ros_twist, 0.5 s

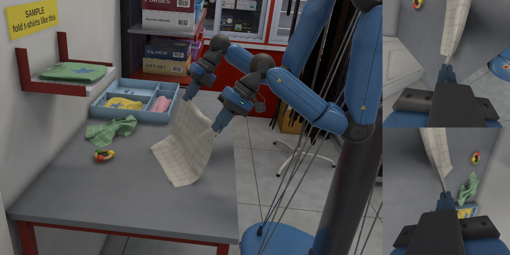R 540 -24 1001, 45 23 -87, 77 39 50, 2. L 427 202 1001, 49 15 -86, -77 -39 -51, 2. Base. Camera 457 1141 1443, 5 -90 -43, -99 -8 7

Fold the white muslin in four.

right_twist: {linear: {x: 0.027, y: -0.062, z: 0.114}, angular: {x: 0.18, y: -0.28, z: 0.16}}
right_gripper: {position: 0.000}
left_twist: {linear: {x: -0.009, y: -0.083, z: 0.115}, angular: {x: 0.10, y: -0.31, z: 0.10}}
left_gripper: {position: 0.000}
cmd_vel: {linear: {x: 0.000, y: 0.000}, angular: {z: 0.000}}
